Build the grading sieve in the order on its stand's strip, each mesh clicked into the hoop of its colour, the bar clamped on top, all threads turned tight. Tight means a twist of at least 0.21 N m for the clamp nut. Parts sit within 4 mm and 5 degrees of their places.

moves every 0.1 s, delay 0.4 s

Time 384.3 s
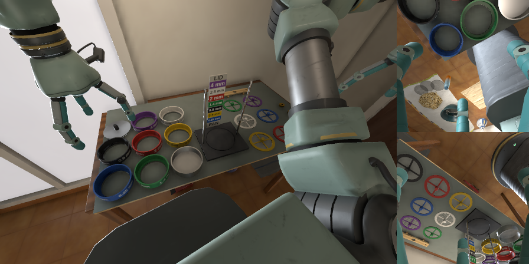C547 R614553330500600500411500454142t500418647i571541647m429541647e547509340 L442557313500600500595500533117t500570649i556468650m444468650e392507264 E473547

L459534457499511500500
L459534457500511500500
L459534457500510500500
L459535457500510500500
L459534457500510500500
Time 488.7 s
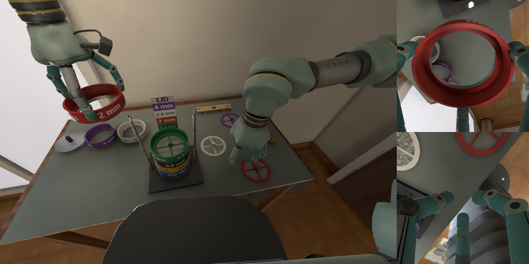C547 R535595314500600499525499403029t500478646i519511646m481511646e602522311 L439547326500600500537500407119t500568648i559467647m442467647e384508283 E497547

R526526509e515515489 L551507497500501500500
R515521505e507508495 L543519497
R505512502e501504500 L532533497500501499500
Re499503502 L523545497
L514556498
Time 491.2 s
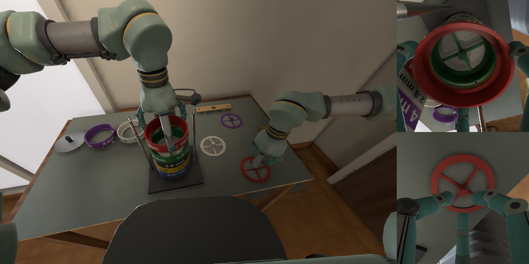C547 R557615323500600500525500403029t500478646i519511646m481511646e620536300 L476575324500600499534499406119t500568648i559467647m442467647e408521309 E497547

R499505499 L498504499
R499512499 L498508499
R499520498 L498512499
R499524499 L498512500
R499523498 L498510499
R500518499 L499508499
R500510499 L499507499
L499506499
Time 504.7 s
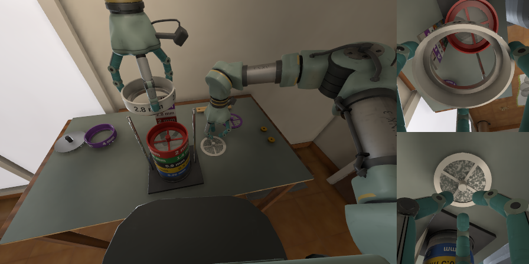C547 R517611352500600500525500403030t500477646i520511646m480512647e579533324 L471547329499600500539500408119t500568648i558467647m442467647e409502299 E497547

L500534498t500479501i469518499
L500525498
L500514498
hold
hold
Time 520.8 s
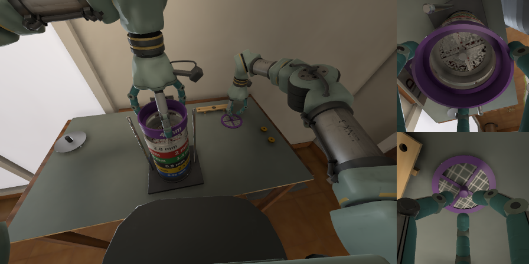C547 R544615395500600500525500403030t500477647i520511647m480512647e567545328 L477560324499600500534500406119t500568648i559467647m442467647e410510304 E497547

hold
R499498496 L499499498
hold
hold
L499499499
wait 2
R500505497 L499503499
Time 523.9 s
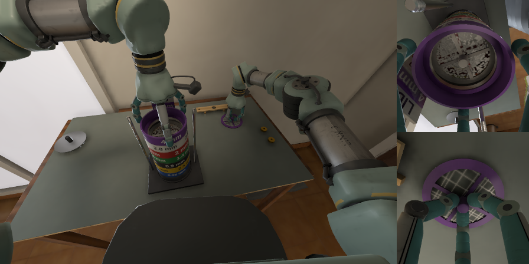C547 R544626394500600500525500403014t500486647i513507647m487507647e567551328 L476568324500600500534500406133t500576647i564464647m435464647e409515306 E497547

Rt500520488m525486481
Rm524486482
hold
hold
R500490498 L499490499t500491500i492505500m507504500
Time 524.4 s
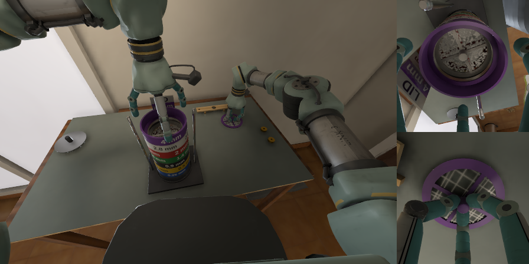C547 R544626394500600500525500403010t500487646i512506646m490506646e567552328 L476562324499600500534500406138t500577647i566462647m433462647e410511304 E497547

R499480497 L496482499t500487500i489507500m510506500
R498465495 L490474501500498499500i490506500m509505499
R495454492 L483473502500497500500t500493500i490506500m509505499
R488448485 L471477506500494500500t500496500i489506500m510506500
R481446479 L459483509500492500500t500496500i489506500m511506500
R475445472 L447491513500489500500t500494500i489506500m511506500
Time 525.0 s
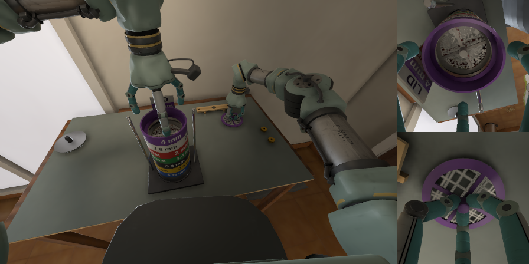C547 R543623394500600500525500403010t500488646i512507646m490506646e567550328 L475559324500600500534500406118t500567647i557467646m441466647e410510303 E497547

R470445468 L438497515500488500500t500492500i490506500m510506500
R468445465 L433502516500487500500t500491500i490506500m511506500
R467445464 L432507516500486500500t500491500i490506500m510506500
R468445464 L433512516500486500500t500492500i490506500m510506500
R468445465 L434518515500486501500t500489500i490506500m510506500
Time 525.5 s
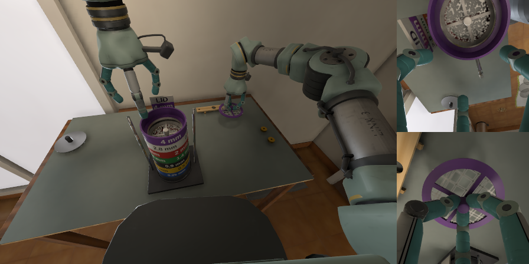C547 R537601387500600501525501403010t500488646i512507646m490506646e572535326 L460551328500600500544500410089t500558647i542475646m456475646e401506296 E497547

R468445465 L436524515500486501500t500488500i490506500m510506500
R468446465 L438529515501486501500t500488500i494503500m510506500
R467447464 L441534514501486501500t500488500i496503500m504502500
R465450462 L443537514501486501500t500488500i497502500m504502500
R463455459 L444539513500486501500t500498499i496503499m504502499
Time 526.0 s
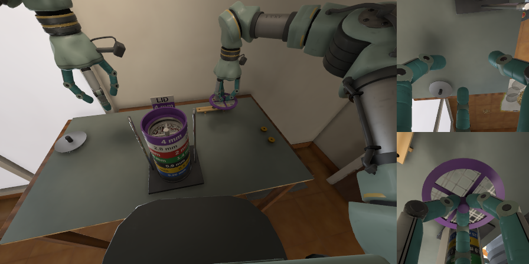C547 R525581374500600501525501403010t500488646i512507646m490506646e573518321 L435555335501600499559499419060t500545647i529483647m470483647e386511286 E497547

R460461457t500519489i475485481 L445539513500486500500t500493497i486508495m514508495
R457469454 L445539513500486500500t500498499i498501499m502501499
R455476451 L445539513500487500500t500490498i492505496m508505496
R453485449 L445539514501487501500t500501502i506496503m494497503
R453492449 L444539514501487501500t500501501i502499501m499499501
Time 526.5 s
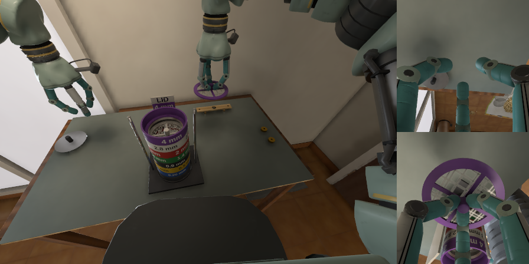C547 R510559359500600501525501403010t500488646i512507646m490506646e566504315 L409570341500600500575500433035t500528646i521488646m479488647e376521280 E497547

R456498452 L445539514501486501500t500502502i506496503m494496503
R460504456 L444539513500486501500
R468511464 L445539513500486501500i503498501
R477517473 L447538513500487501500
R487520483 L453536511501488501500
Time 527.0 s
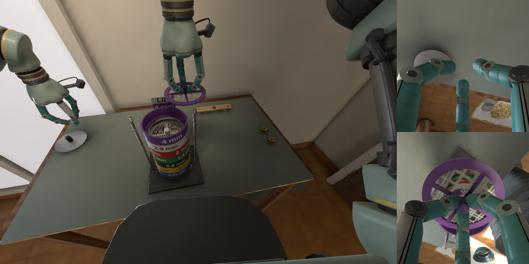C547 R489550337501600501525501403010t500488646i512506646m490506646e556497311 L383589348501600500587499451026t500524646i517490645m483490645e371531278 E497547

R494519491 L462532509501490501500
R499512496 L474527506
L485521503501497500500
R501501498 L494512500
hold
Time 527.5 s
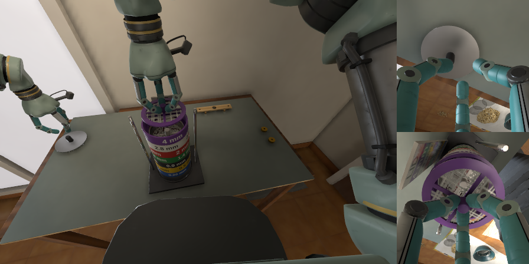C547 R477556325501600501525500403010t500488646i512506646m490506646e547498312 L360606354500600499595499469031t500524647i520488647m480488647e373541284 E497547

R501499498
L501498498500499501500
hold
L502498499
L502498499
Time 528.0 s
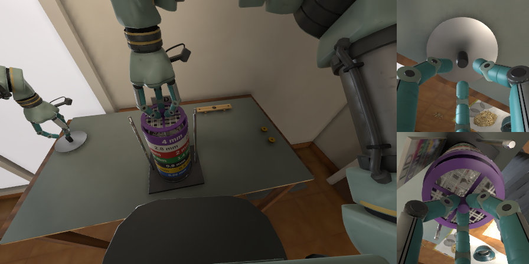C547 R477559324500600500525500403010t500488646i512506646m490506646e546500313 L354613355501600500596499473031t500524647i520488647m480488647e375546288 E497547

hold
hold
R503499500 L503497498
hold
hold
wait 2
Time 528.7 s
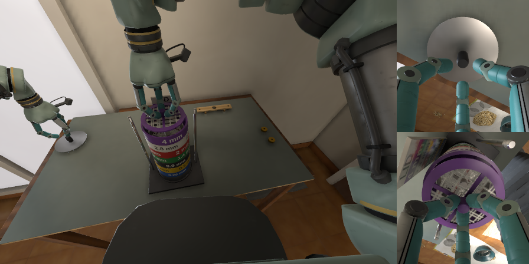C547 R477559324500600500525500403010t500488646i512506646m490506646e546500313 L354613355500600500596500474031t500524647i520488647m480488647e375546288 E497547

R501503498 L502504498
R500508497 L502510499
R500513497 L501516499
R500514498 L501519499
R501515499 L501518499
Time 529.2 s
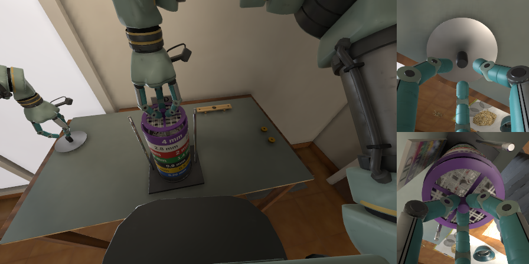C547 R477559325500600500525500403010t500488646i512506646m490506646e547500313 L355613355500600500596500474031t500524647i520488647m480488647e375546287 E497547

R502514499 L501514499
R502513498 L501508498
R502513498
R501513498
R501513499
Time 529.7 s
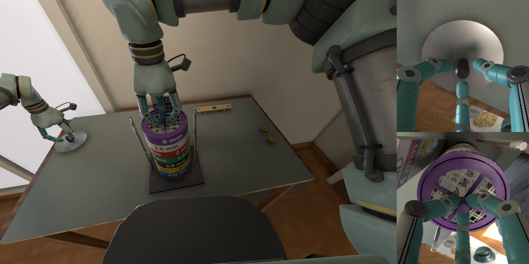C547 R477564324500600500525500403010t500488646i512506646m490506646e547502315 L355621355500600499596500474031t500524647i520488647m480488647e376550288 E497547

R501512499
R501516499
R501517500t500520489i475486483m524486482
R501518500
hold
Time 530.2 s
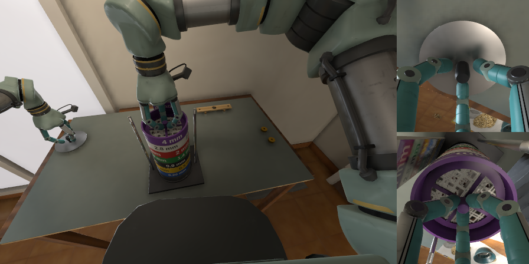C547 R477569324500600501525501403009t500488646i512506646m490506646e547505317 L354622356500600500596500474031t500524647i520488647m480488647e376551289 E497547

R501516500
R501512500
R501507499
R501502499
R501498499
R501496499
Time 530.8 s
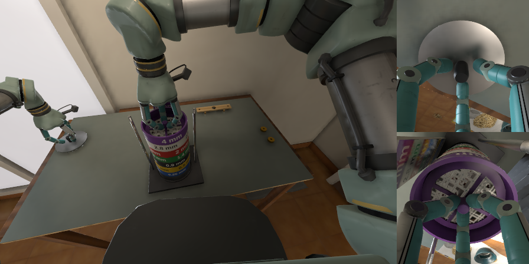C546 R476569325499600501525501403009t500488645i512506645m490506645e546506318 L354622356500600500596500474031t500524647i520488647m480488647e376552290 E497547

R501495499
hold
hold
hold
hold
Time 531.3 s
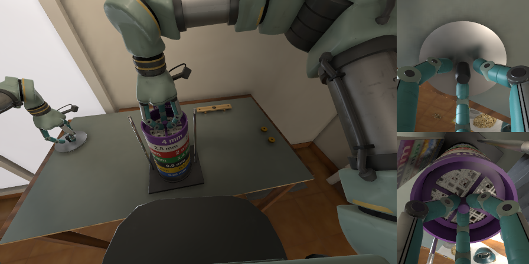C547 R477569324500600500525500403010t500488646i512507646m490506646e547505317 L354622356500600500596500474031t500524647i520488647m480488647e376552289 E497547

hold
R501501499
R501503499
hold
hold
hold
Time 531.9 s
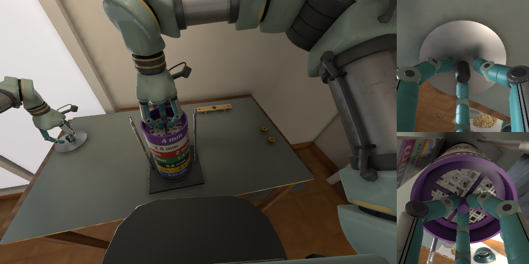C547 R477568324500600500525500403010t500488646i512507646m490506646e547505316 L354622355500600500596500474031t500524647i520488647m480488647e376551288 E497547

Rt500510495i486492492m513492492 Lt500495500i496503500m504503500
Rt500501500i499500500m501500500
Rt500499500i501501500m499501500 Lt500494500i495503500m505503500
Rt500497500i502501500m498501500 Lt500495500i495502500m505503500
Rt500496499i503501499m497501499 Lt500495500i495502500m505503500
R502500498t500492500i506503500m493504500 Lt500499500i495503500m505503500
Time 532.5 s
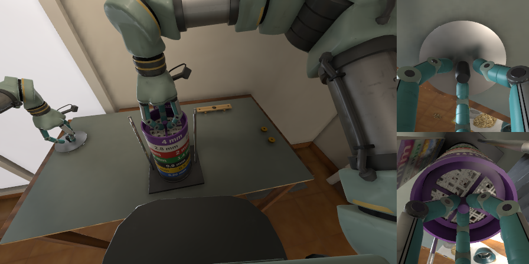C547 R477569324500600500525500403010t500488646i512507646m490506646e547505317 L354622355500600500596500474029t500523647i520489647m481489647e376551289 E497547

R502494499t500491501i507504501m492505501 Lt500496498i495503497m506503497
R502487499t500492501i507505501m492505501 Lt500490495i488507493m513507492
R501478499t500496501i503502501m496502501 Lt500484492i482510488m519510488
R501471498t500500501i500501500m499500500 Lt500484492i481511488m519511488
R501467498t500502500i498499500m501499500 Lt500485492
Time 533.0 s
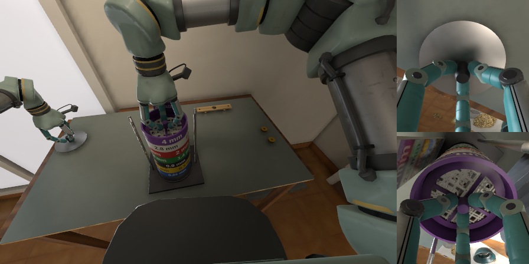C547 R477569324500600500525500403016t500484645i515508646m487508645e547505317 L354622355500600500596500474017t500516647i515491647m486492648e376551289 E497547

R501468498
R501474498
R501481498
R501488499
hold
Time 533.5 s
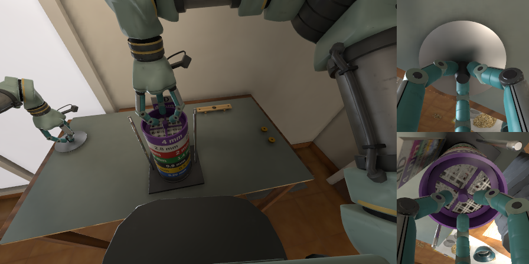C547 R477561324500600500525500403032t500476647i521512647m479512647e547501313 L354622355500600500596500474014t500515646i513492646m487493647e376551288 E497547

hold
hold
hold
Rt500497501i503502501m498501501
Rt500483505i515509505m485508505
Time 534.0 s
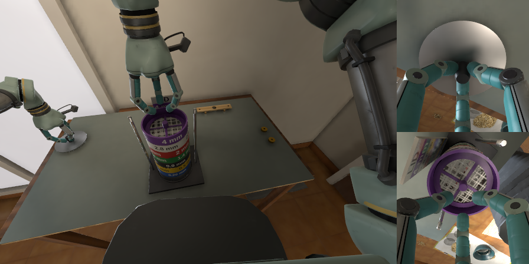C547 R477553324500600500525500403030t500477647i519511646m480511646e546497311 L354622355500600500596500474014t500515646i513492646m487493647e376551289 E497547

Rt500463505i533519505m467519505
Rt500453500i543525500m457525500
Rt500461495i537521495m463521495
Rt500476494
Rt500489497
hold
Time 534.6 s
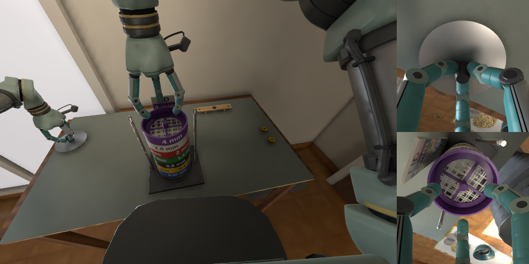C547 R477553324500600500525500403064t500459652i534520652m466520651e546497311 L354622355500600500596500474014t500515646i513492646m487492647e376551289 E497547

hold
hold
R506494498t500513500i493496500m507496500 L502489498
R511489498i490494500m510494500 L502479498
R523486497t500511500i490494500m510495500 L505466498
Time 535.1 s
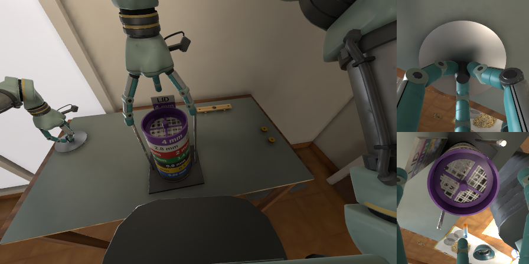C547 R477553324500600500525500403142t500418647i571541647m429540647e546497311 L354622355500600500596500474014t500515646i513492646m487492647e376551289 E497547

R535486496t500507499i491495499m509495499 L509456496
R550489495t500505500i491495500m510495500 L519453493
R560491495t500505500i490495500m510495500 L529453491
R566493494t500505500i490494500m510494500 L540455488
R568493494t500507500i490494500m510494500 L548456486
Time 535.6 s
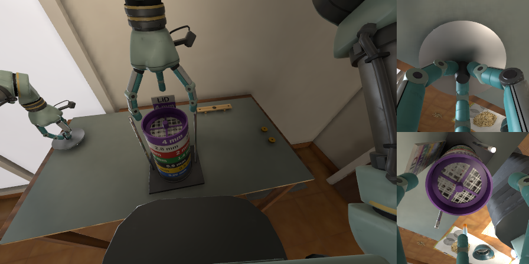C547 R481550324500600500525500403122t500431647i560535647m440534647e549495310 L355616355500600500596500474014t500515646i514493646m487492647e376549288 E497547

R568493494t500508500i490494500m510494500 L553456484t500486493m518512488
R568493494t500508500i490494498m510494498 L556456484
R568494494t500508500i491495496 L556456484
R569493494t500508500i496497498m504497498 L556456484
R569494494t500508500i498499498m503498498 L556455484
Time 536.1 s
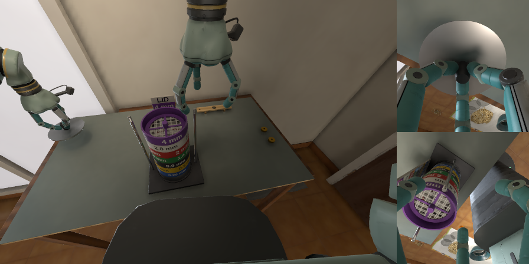C547 R503547323500600500525500403096t500440647i547527647m454527647e572494307 L367599352500600500596500474014t500515646i514493646m488492647e372538281 E497547

R569493494t500502499i498499499 L556455484e510481506
R568494494t500505499i492495497m509495496 L556455484
R568493494t500505497i500500499m500500499 L556456484
R567493494i502501500e541511463 L556456484
R566493494t500505500i498499500m501500500e536511463 L556456484
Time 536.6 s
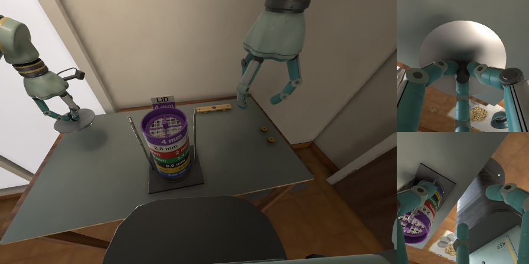C547 R532545321500600501525501403071t500453647i536521644m464521644e597496297 L390581346500600500596500474014t500515646i514493646m488492647e372529278 E497547

R560494495t500501498i502501500m498501500e530510467 L557457484
R551495495 L558459484
R538496496 L560464483i481510488m517513488
R527497497 L561469482
R515498498 L563475482
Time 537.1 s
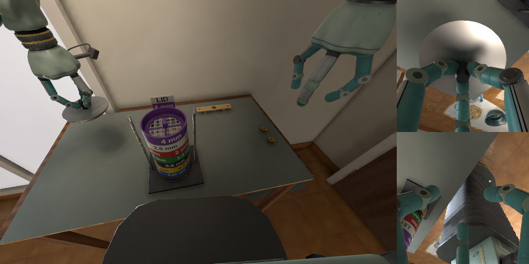C547 R560542319500600500525500403063t500459644i533519642m467519642e617501281 L413563341500600500596500474014t500515646i514493646m488492647e377519282 E497547

L565481481
L567487481
L567493481
L564497482
L559502483
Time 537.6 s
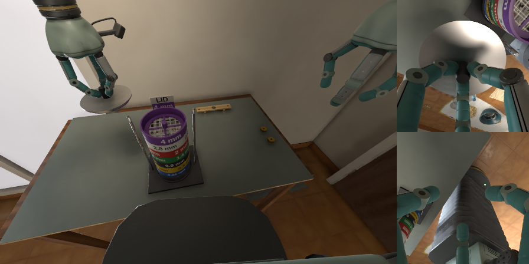C547 R576541319500600500525500403065t500459642i535520642m465520642e625504273 L441548334500600500596500474014t500515646i513493646m487493646e389509288 E497547

L548508485
L536514488
L522518492
L511517495
L504512497
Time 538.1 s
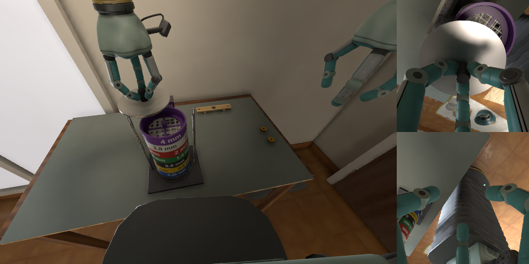C547 R576541318500600500525500403065t500459642i535520642m465520642e625504272 L468547327499600500596501474014t500515646i513493646m487493646e405505299 E497547

hold
R499498498
L499498499
hold
hold
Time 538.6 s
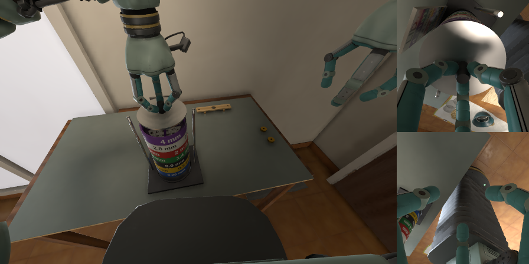C547 R576541318500600500525500403065t500459642i535520642m465520642e625504272 L477553324500600500597500474014t500515646i513493646m487493646e411509304 E497547

hold
hold
R497498499 L497499499
L496499499
R497498499
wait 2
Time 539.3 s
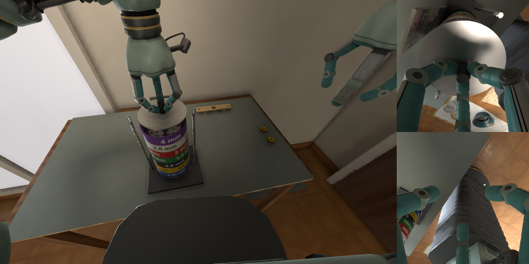C547 R576541318500600500525500403065t500459642i535520642m465520642e625504272 L477554324500600500596500474014t500515646i513493646m487493646e411510305 E497547

hold
L499503498
L499508498
L498511498
L498510498
L499509498
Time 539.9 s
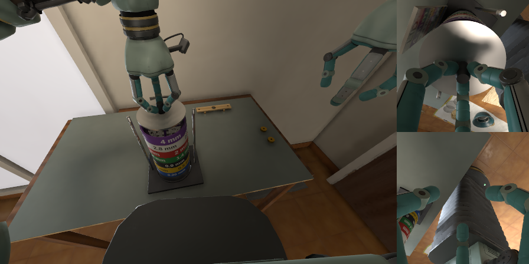C547 R576541318500600500525500403065t500459642i535520642m465520642e624504272 L476554325500600500596500474014t500515646i513493646m487493646e410510305 E497547

L499508498
L499506499
L499505499
L499503499
hold
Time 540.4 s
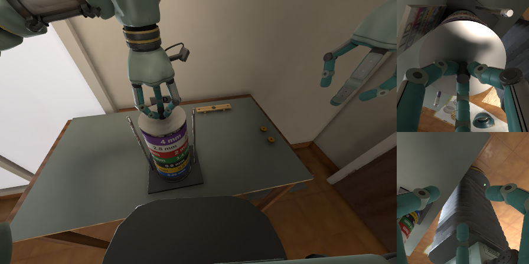C547 R576541318500600500525500403065t500459642i535520642m465520642e624504272 L476559324500600500596500474014t500515646i513493646m487493646e410513306 E497547

hold
L499500498t500489495i486507492m513510491
Lt500496499i495503498m505504498
Lt500501500i501500500m499500500
Lt500502500i502499500m498499500
L499500499t500503500i502499500m497499500
L499499499t500504500i503498500m497498500
L499492499t500506500i505497500m494497500
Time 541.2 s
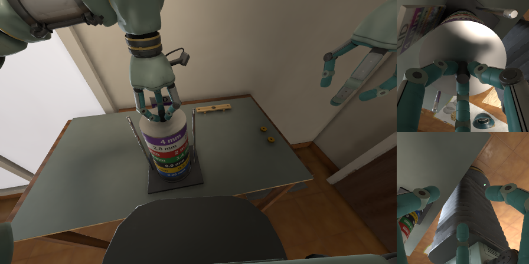C547 R576541318500600500525500403065t500459642i535520642m465520642e624504273 L476561324500600500596500474016t500516647i515492647m487492647e409514306 E497547

L499484499i504497500
L499476498m497498500e504488495
L499471498e505486494
L499472498
L499477499
L499486498
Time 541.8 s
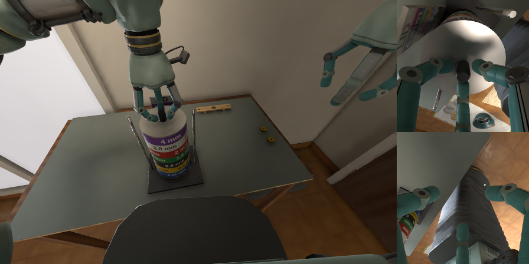C547 R576541318500600500525500403065t500459642i535520642m465520642e624504272 L476560324500600500596500474027t500522647i519490647m482490647e409513306 E497547

hold
hold
L499499499
hold
hold
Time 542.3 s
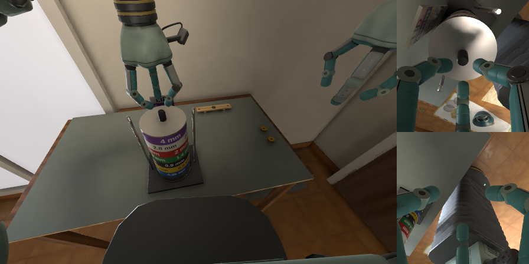C547 R576541319500600500525500403065t500459642i535520642m465520642e624504273 L476549324500600500596500474031t500524647i520488647m480489647e411507303 E497547

B500498504
B501492515
B503485532
B504477547
B505471558
B506468566
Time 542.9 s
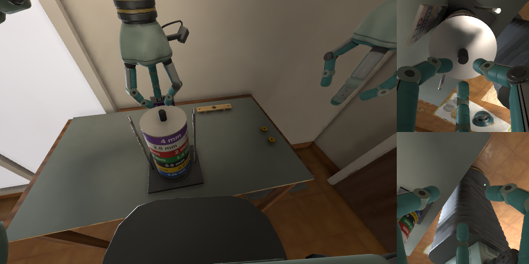C547 R576540319500600500525500403065t500459642i535520642m465520642e624504272 L476548324500600500596500474031t500524647i520488647m480489647e412507304 E497547

B507467569
B507468567
B506471561
B505476550
B503482536
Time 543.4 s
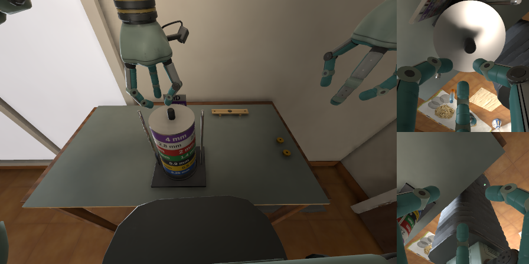C547 R576541319500600500525500403065t500459642i535520642m465520642e623504269 L476548325500600500596500474031t500524647i520488647m480489647e411507306 E497547

R497498497 B502490520
hold
hold
hold
hold
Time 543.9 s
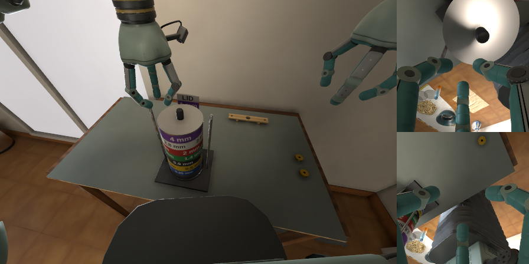C547 R575541318500600500525500403065t500459642i535520642m465520642e623503271 L475549324500600500596500474031t500524647i520488647m480489647e410507303 E497547

hold
R500505505500501500500 L501499499
R498511511500502500500
R495520521500504500500
R494527529500505500500
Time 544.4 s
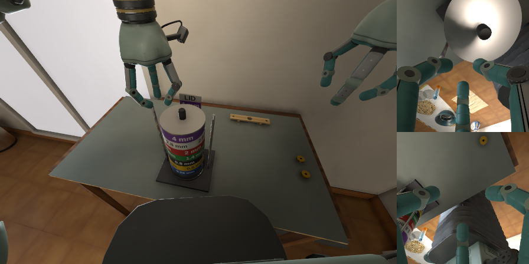C547 R575540318500600500525500403065t500459642i535520642m465520642e624504273 L476548324500600500596500474031t500524647i520488647m480489647e412507303 E497547

R494535538500507500500 L498499499
R494541543501508500500
R494545547501509500500
R494546547501509500500
R493546548501509500500
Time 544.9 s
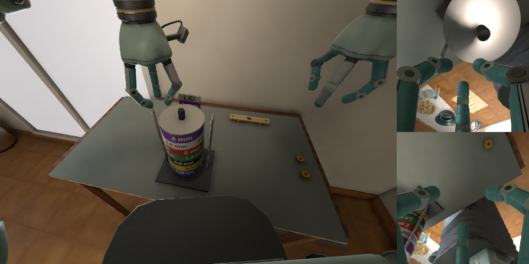C547 R574547325500600500522500402065t500459642i535520642m465520642e623506277 L476548324500600500596500474031t500524647i520488647m480489647e411507303 E497547

R493546547501509500500
R493546548501509500500
R493546548501509500500
R493546548501509500500
R493546547501508500500
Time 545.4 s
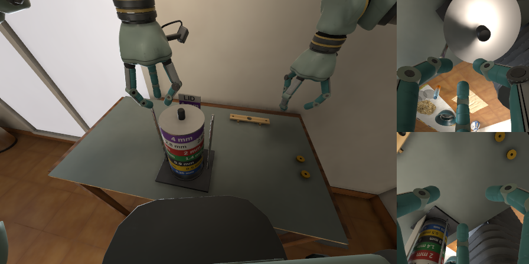C547 R572567346500600500508500400065t500459642i535520642m465520642e618514291 L476548324500600500596500474031t500524647i520488647m480489647e411507303 E497547

R493546547501508500500
R493545547501509500500
R493545547501509499500
R493544546501509499500
R494541540501507500500
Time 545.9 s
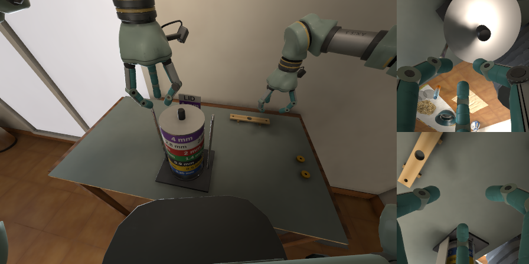C547 R569588367500600500495500400065t500459642i535520642m465520642e609524306 L476548324500600500596500474031t500524647i520488647m480489647e411507303 E497547

R495536532501506500500
R497529521
R498521511
R499512504501501500500
hold
